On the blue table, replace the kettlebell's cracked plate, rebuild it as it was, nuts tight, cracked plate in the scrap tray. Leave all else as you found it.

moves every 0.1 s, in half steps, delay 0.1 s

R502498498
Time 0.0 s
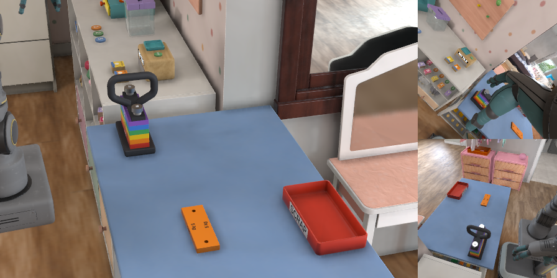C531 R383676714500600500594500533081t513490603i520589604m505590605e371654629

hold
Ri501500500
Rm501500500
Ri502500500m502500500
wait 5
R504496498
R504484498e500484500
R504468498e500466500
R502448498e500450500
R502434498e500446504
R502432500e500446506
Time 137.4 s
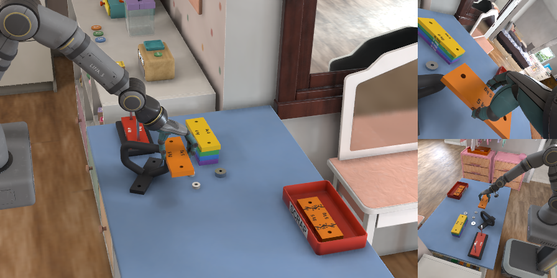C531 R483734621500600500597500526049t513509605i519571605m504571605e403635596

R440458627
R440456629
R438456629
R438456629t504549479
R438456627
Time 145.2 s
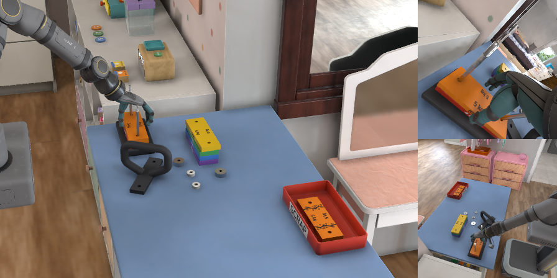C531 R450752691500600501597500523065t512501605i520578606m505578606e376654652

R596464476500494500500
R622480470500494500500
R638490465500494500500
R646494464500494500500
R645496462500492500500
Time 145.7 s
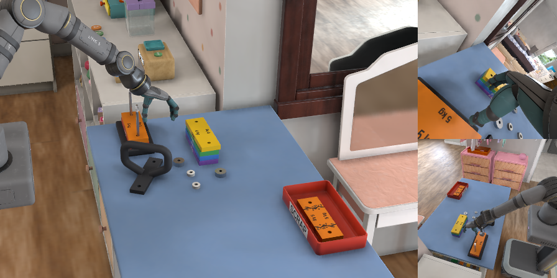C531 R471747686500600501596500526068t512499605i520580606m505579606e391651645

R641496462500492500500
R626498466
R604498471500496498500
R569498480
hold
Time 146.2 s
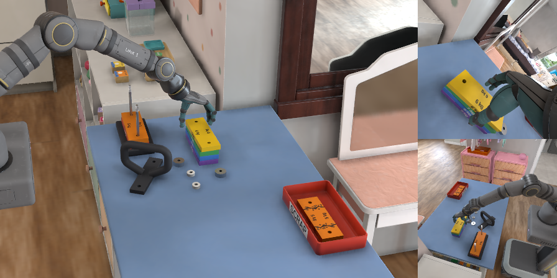C531 R497746679500600500595500530068t512499605i520580606m505579606e412660636

hold
hold
hold
R502512498t500502500i500498500m500498500
R502526498t500505501
R502542498t501520500i499491501m500491499
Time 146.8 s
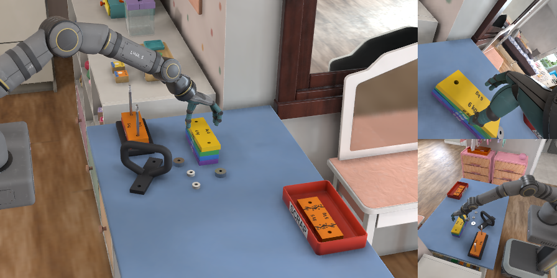C531 R500746679500600500595500531068t512499605i520579606m505579606e415663634

R502544500t500503500i499499500m500498500
R502536500t501515499i499492500m500492499
Rt500490499i500504499m501504500
Rt500496499i501503499m501500500
Rt501516498i500494500m500491499
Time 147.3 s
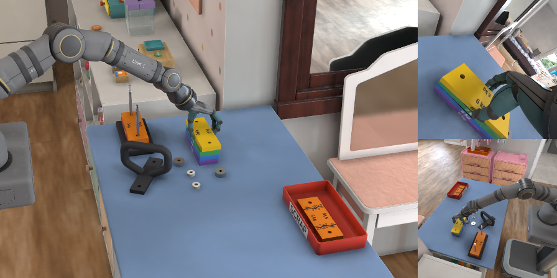C531 R500754679500600500595500531054t513508605i519574606m505574605e416668635

R500500498t503538492i499482499m499480496
Rt505549481i498474496m499474492
Rt504547482i498476496
Rt505548480i498473495m499471491
hold
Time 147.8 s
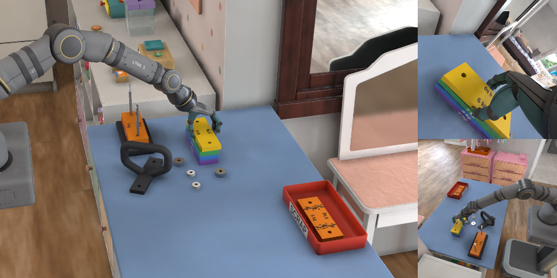C531 R500754679500600500595500531049t513511605i519572605m505572605e416668635

hold
Rt504548479
hold
hold
R500488498
R498478498
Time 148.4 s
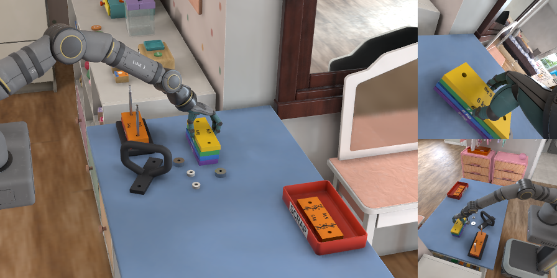C531 R500754679500600500595500531049t513510605i519572605m504572605e416668635

R488468501
R472458506502500500500
R443444513
R415432519
R395414523
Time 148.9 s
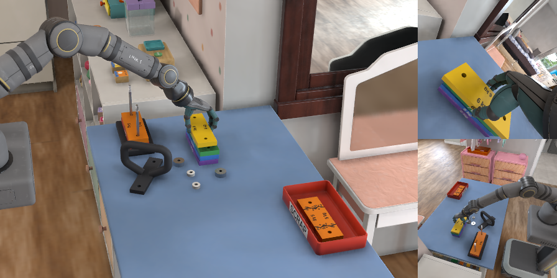C531 R496750679500600500595500531049t513510605i519572605m504572605e413663636

R386408523500502500500
R382408524
R380412524500502500500t503548479m501472491
R380414524500502500500
R382416524
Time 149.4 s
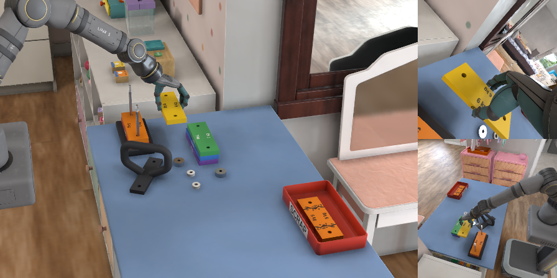C531 R474734685500600500595500530049t513510605i519572606m504572605e394645638

R390426523500502500500
R403442520
R427476514
R452506508
R476520504
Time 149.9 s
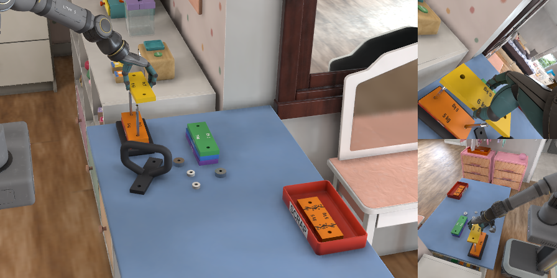C531 R453722689500600501596499529049t511510605i520571606m506572605e377636634

hold
hold
R500496498
hold
hold
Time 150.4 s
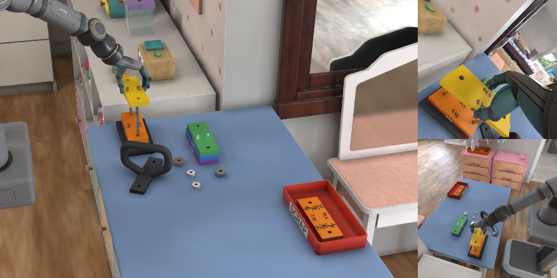C531 R450725690500600500596500529049t510510605i520571606m507572605e375637635

hold
Rt508549479
R502492498500502500500
R502492498502504500500
R500492498502506502500
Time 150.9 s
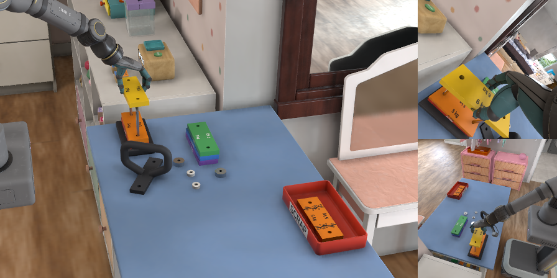C531 R450726690500600500596500528049t511510605i520571606m507572605e375637636

R500492498502508502500
R500492498502508500500
R502492498502508500500
R500494498
R500498498502504500500
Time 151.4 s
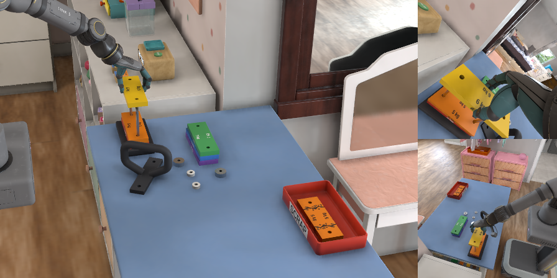C531 R450726690500600502597500523049t511510605i520571606m507572605e374637636

R500502498
R500506498
R500506498t508549479
hold
hold
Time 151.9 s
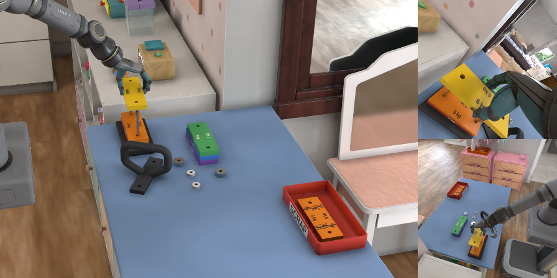C531 R450727690500600502598500522049t512510605i520571606m507572605e374638638

hold
R500498498498498500500
R500504498
R500516498498496500500
R498528500498498500500
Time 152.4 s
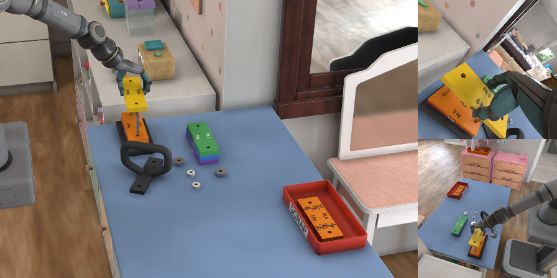C531 R450728690500600502597500523049t513510605i519571606m507571605e374639638

R498540500
R498550500
R502560500
R500548498
R502550498
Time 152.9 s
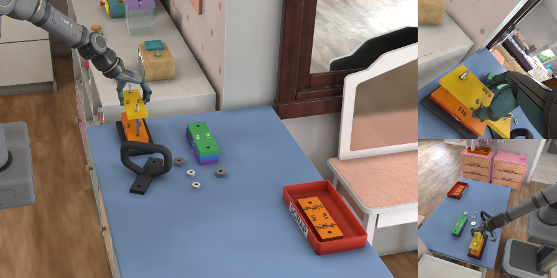C531 R450737690500600501597500524049t513509605i519571606m507571605e375642642

R500546498
R500548498
R500544498
R500536498t507550478i499476495m497473491
R500532498t505540487i499481497m498479494
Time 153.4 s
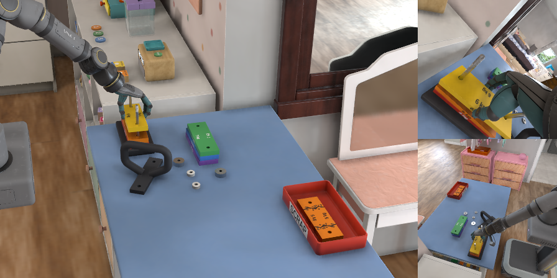C531 R450748690500600501597500524049t513509605i519571606m507571605e376648648

R500520498t502514499i500494500m500492499
Rt500499500i500501500m501500500
Rt500499500i500501500m501501500
Rt500499500i500502500m500502500
Rt500499500i500502500m500502500
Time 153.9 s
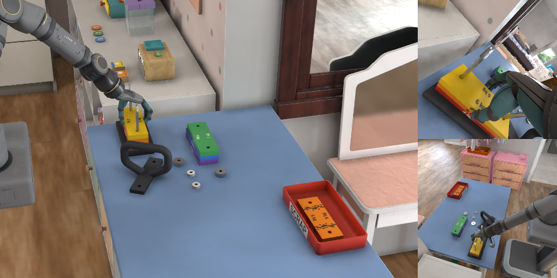C531 R450752690500600501597500524055t512506605i520573606m507573605e376651650

Rt500496499i500506500m500505500
Rt500490499i500510500m500510500
Rt500493500i500507500m499507500
Rt500497500i500502500m499503500
Rt500502500i500497500m499498500
Ri500496500m499496500
hold
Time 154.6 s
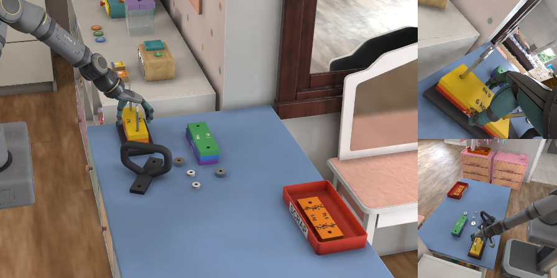C531 R449752690500600501597500524069t512499604i520581606m506581605e376651650

hold
hold
hold
R502476498
R508456497
R531448491
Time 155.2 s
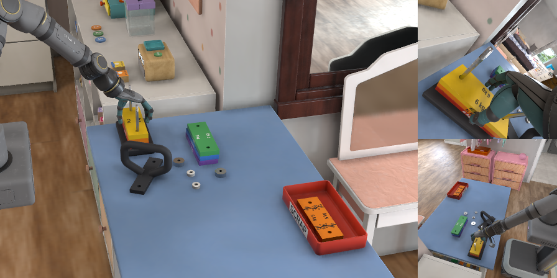C531 R450750690500600501597500524065t512501604i520578606m505578605e376651650

R561458483t500498501i500502500m500502500
R596480476500498500500
R622500470t500499500
R638514467500496500500
R643520462
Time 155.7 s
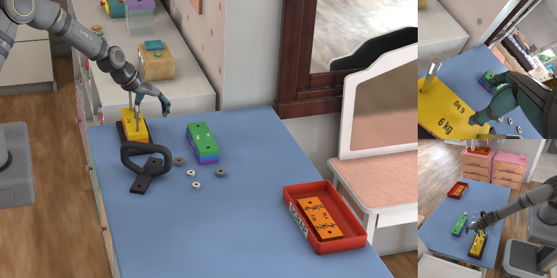C531 R465745687500600500597500525068t512499605i520580606m505580605e386648645

R645522462
R643520462500498500500
R628518467
R604516473
R567510483
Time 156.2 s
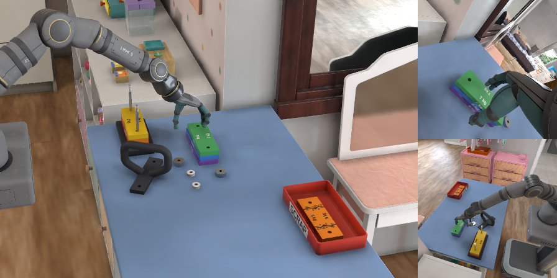C531 R493749680499600500597501526068t512499604i520580606m505580605e409659638

R535506489
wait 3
R500498500
hold
hold
R500512500t500501500i500501500
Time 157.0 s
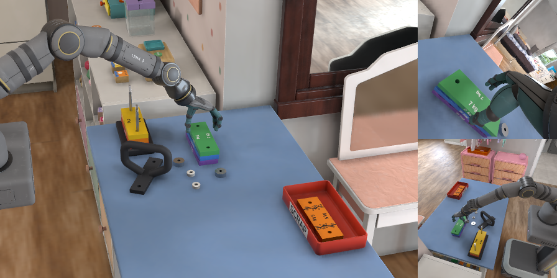C531 R500750678500600500597500526068t512499604i520580606m505580605e415665635

R500526500t501511501i500496501m500495500
R500540500t500502500i500499500m500498500
R502544498t500508500i500497500m500496500
R502534498t500496499i500500499m500501500
R502520498
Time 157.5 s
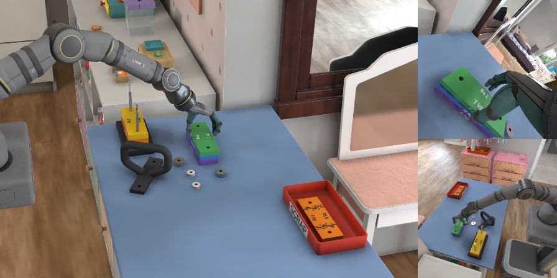C531 R499755679499600500597501526060t513505605i520578606m505577605e416668636

hold
Rt500498500
hold
Rt500507500i500495500m500495500
Rt500506500
Rt500506500i500495500m500495500
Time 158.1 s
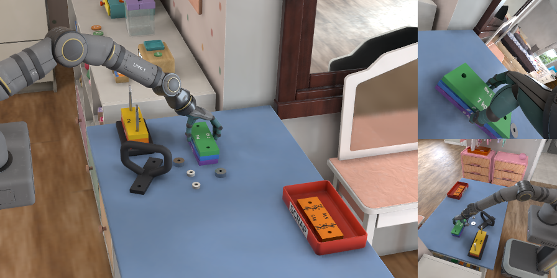C531 R500758679500600500597500526062t513502604i520577605m505577605e417670636

Rt500505500i501500500m501500500
Rt500501500i500499500m500500499
Rt501519498i499490500m500491498
Rt503537491i498480498m499480496
Rt505549481i498473495m499474493
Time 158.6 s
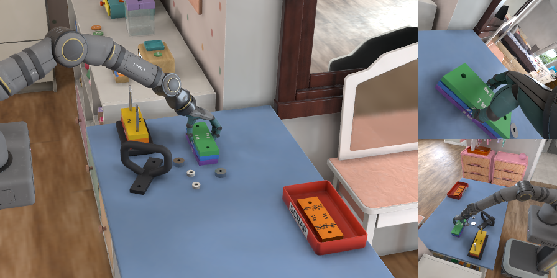C531 R500758679500600500597500526051t513509604i520573605m505573605e417670636

hold
Rt505549479i498472494m500474492
hold
hold
hold
hold
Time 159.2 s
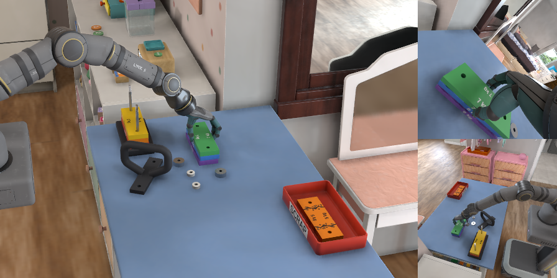C531 R500758679499600500597501526049t513510605i520572605m506572605e417670636

hold
R500488498
R498474500
R494452500
R486428503
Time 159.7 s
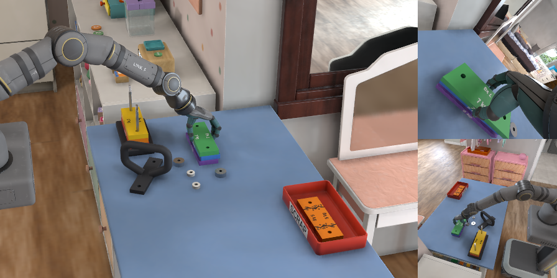C531 R499757679499600500597501526049t513510605i520572605m506572605e417670636

R459412509
R427400516
R397402522
R384406526
R378414524
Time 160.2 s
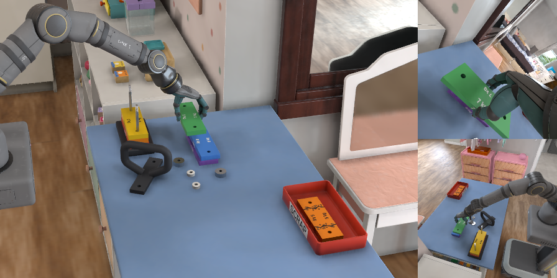C531 R488741682500600500596500526049t513510605i520572605m506572605e408655636

R376418526
R374420526500500500500
R376422526
R384430524
R397446520
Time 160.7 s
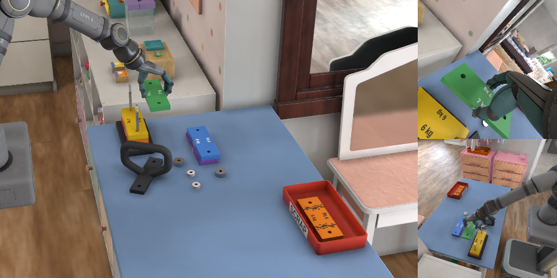C531 R463726687500600500596500526049t513510605i520572605m506572605e387640635

R423480514
R449510510
R474520504
R490514501
R498502498
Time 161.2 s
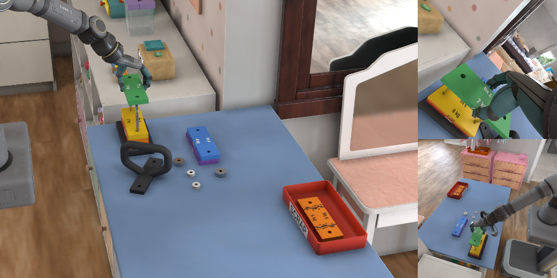C531 R450725690500600500596500526049t513510605i520572605m506572605e377636634

hold
R500494498
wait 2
R500500498t506549478
R500504498
R500510498
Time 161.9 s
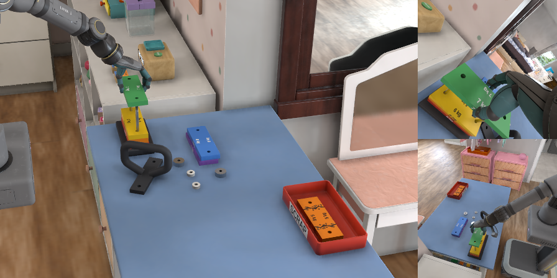C531 R450726690500600500596500526049t513510605i520572605m506572605e377637635

R500510498
hold
hold
hold
hold
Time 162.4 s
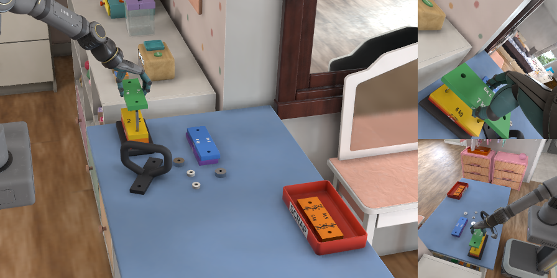C531 R449729690500600500596500526049t513510605i520572605m506572605e377638636

R500504498
R500516498
R500532498
R500542498
R500550498
R500552498
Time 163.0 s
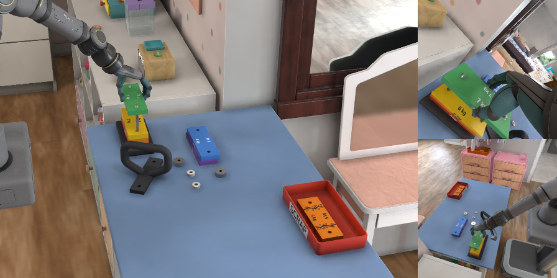C531 R449734690500600500596500526049t513510605i520572605m506572605e377640639

R500552498
R500550498
R500542498
R500538498t504539487i498479497m498480496
R500522498t501514498i500493499m499493499
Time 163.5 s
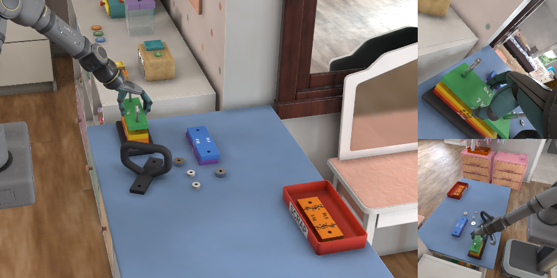C531 R449746690500600500596500526049t513510605i520572605m506572605e378646645

Rt500499500i500501500m501500500
Rt500499500i500501500m501501500
Rt500499500i500502500m501502500
Rt500499500i500502500m500502500
Rt500496499i500505500m500505500
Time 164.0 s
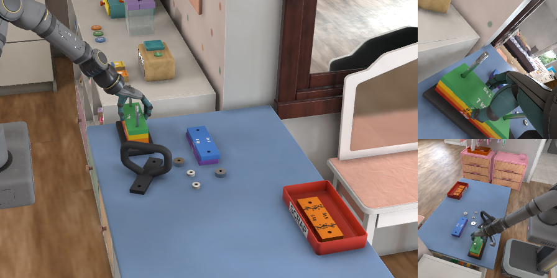C531 R449748690500600500596500526055t514507605i520574605m506574605e378648647

Rt500489499i500510500m500510500
Rt499492500i500507500m499507500
Rt499497500i500502500m499503500
Ri500497500m499498500
Rt500502500i500496500m500496500
Ri500496500m500496500
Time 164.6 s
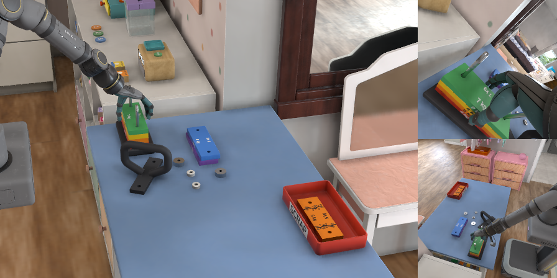C531 R449749690500600500596500526070t513499604i520581605m505582605e378648647

Rt500501500
hold
hold
R502478498
R506458496
R521440492
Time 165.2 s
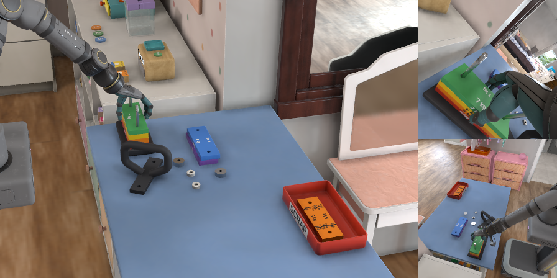C531 R449747690500600500597500526065t513501604i520578605m505578605e378648647

R541440489t500498500i500502500m500502500
R575462482
R602490476
R622516470
R630530467
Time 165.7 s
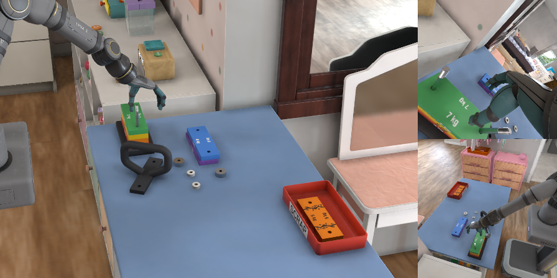C531 R461740687500600500596500526068t513499604i520579605m506580605e385644641

R632536467502498500500
R632536467
R630536467
R622536470
R598542474
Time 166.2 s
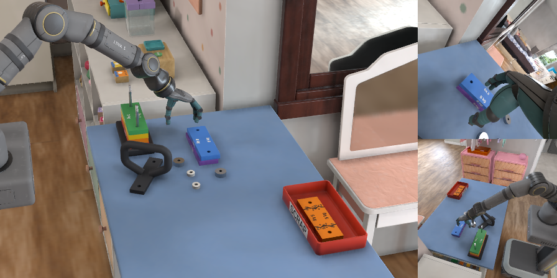C531 R488747681500600500596500527069t513499604i520579605m506580605e406655637

R569544482500498498500
R537534489
R516520495
hold
hold
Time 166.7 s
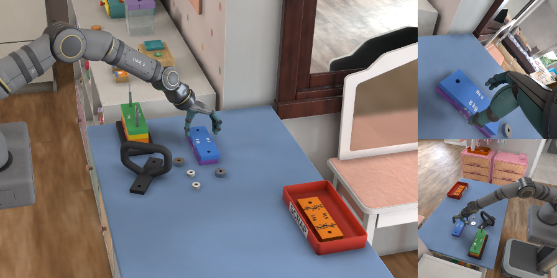C531 R499754679500600500596500528069t513499604i520579605m506580605e417666634

hold
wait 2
R504512502t500504501i500499500m500499500
R506526502t500512501i499495501m500495500
R506542502t500504500i500499500m500499500
R504544500502502500500t500511500i500495500m500495500
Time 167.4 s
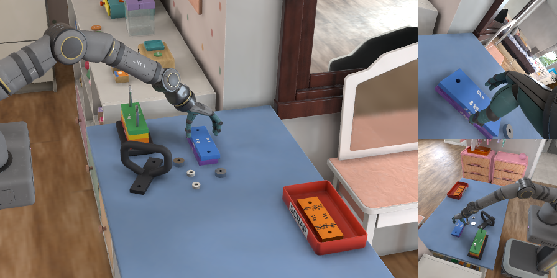C531 R500755679500600500596500528063t513502605i520578606m505579605e417668635

R502534500t500495500i500501500m500501500
R500520500i500501500
Rt500493500m500502500
hold
hold
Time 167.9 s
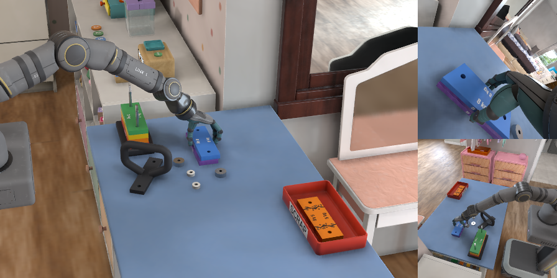C531 R500762679500600500596500527063t513502605i520577606m505578605e418673636

Ri500499500m500497500
Rt500502500i500497500m500495500
Rm500495500
Ri500497500m500495500
Rt500502500i500497500m500500499
Ri500497500m500501500
Ri500501500
Rt500502499
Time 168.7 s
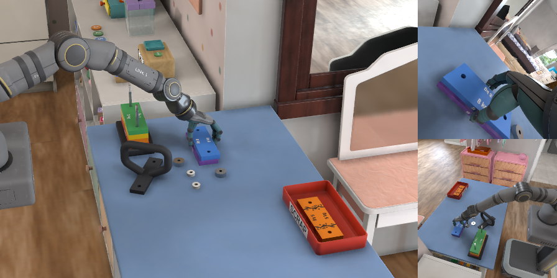C531 R500762679500600501596500527058t513504605i520574606m505575605e418673636

hold
Rt500502500i500501500
Rt500505500i500501500
Rt500505500
Ri500501500
Rt500508500i500496500m500495500
Rt502528495i499486500m500485498
Rt504544485i498477497m499477494
Rt505548481i498476497m499475493
Rt505549479i498474495m499473492
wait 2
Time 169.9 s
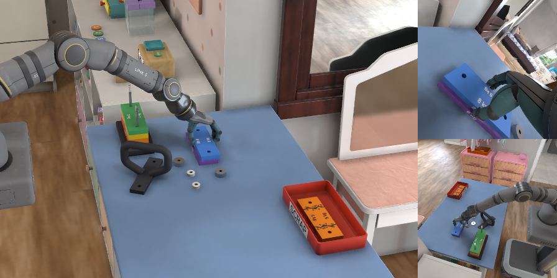C531 R500762679500600501596500527049t513511605i520573606m505573605e418673636

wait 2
R500490498
R500478498
R498460498
R492440501
R470418506
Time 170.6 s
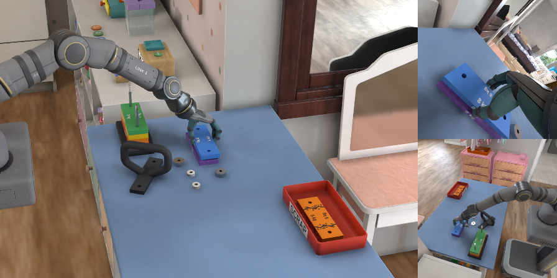C531 R500760679500600500596500527049t513511605i520573606m505573605e418672635

R445402511500500500500
R419400517
R401406520
R391416521
R390418523
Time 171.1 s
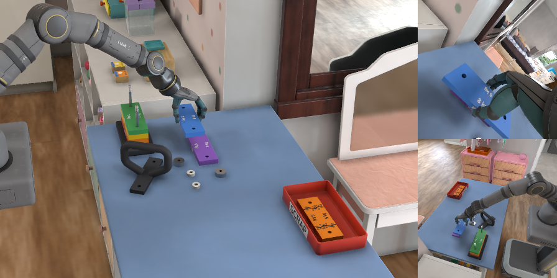C531 R487743682500600500596500527049t513511605i520573606m505573605e408656636

R389420521
R389420521
R389420521502502502500
R392422523
R399434520
